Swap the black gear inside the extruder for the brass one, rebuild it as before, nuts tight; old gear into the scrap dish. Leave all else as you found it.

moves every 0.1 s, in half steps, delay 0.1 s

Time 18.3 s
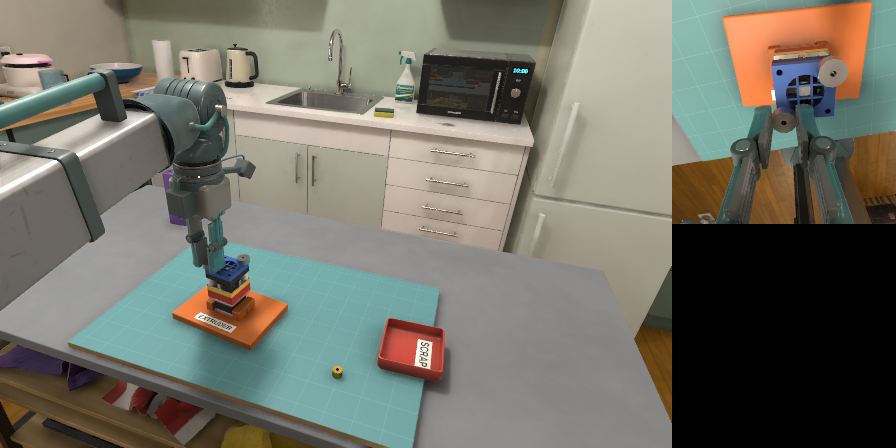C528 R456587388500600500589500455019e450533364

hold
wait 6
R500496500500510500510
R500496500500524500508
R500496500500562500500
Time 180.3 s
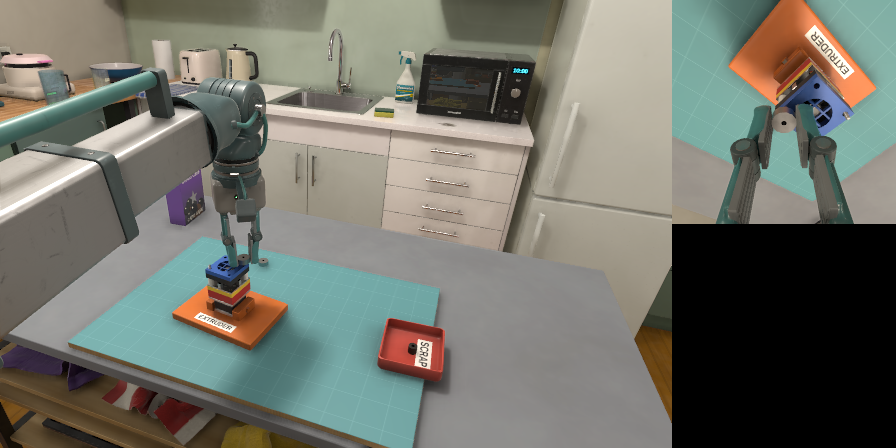C528 R468587392500600500401500485019e461532368

R500500500500650500500
R500500500500650500500
R500500500500650500500
R500500500500650500500
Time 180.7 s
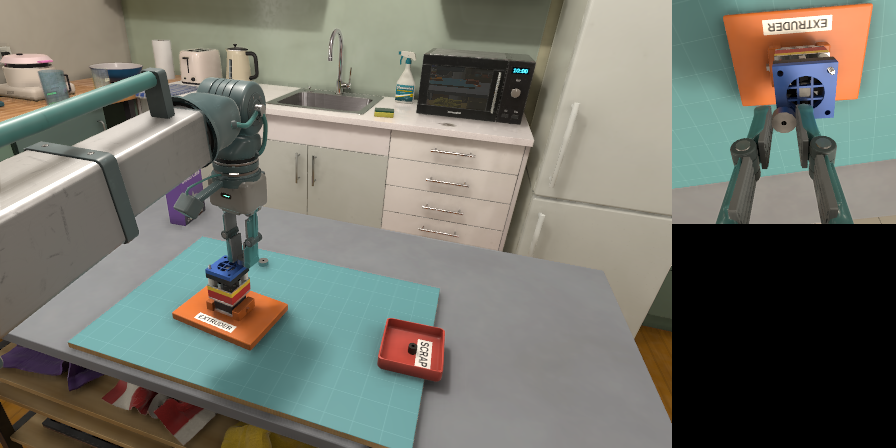C528 R468587392500600500422500563019e461533368

R500500500500650500500
R500500500500652500500
R500500500500652500500
R500500500500650500500
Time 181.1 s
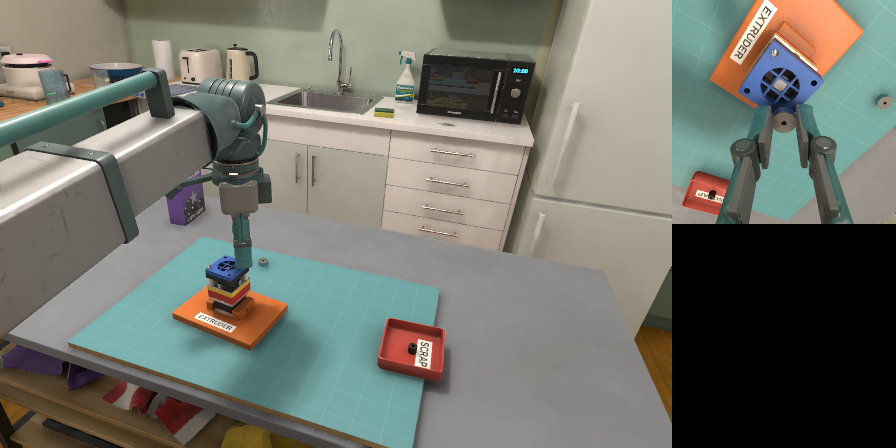C528 R468587392500600500495500600019e461533369

R500500500500650500500
R500500500500650500500
R500500500500650500500
R500500500500650500500
